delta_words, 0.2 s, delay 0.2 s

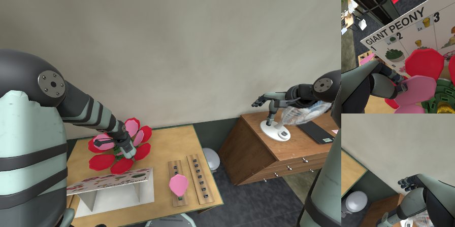R 345 305 307, 0 100 0, 3 0 100, 81, tips 13 -10 103, 18 89 104, 3 90 105, -11 90 102. L -224 556 273, -33 85 41, -58 -52 63, 0, tips 13 -32 104, 20 -42 105, 6 -43 105, -9 -36 46. Base. Camera 826, 0 71 71, 100 0 0

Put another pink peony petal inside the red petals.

R right 0 L down 3 away 1 tipaway 0t502489496i498506497m499504498r500500500 B500500500
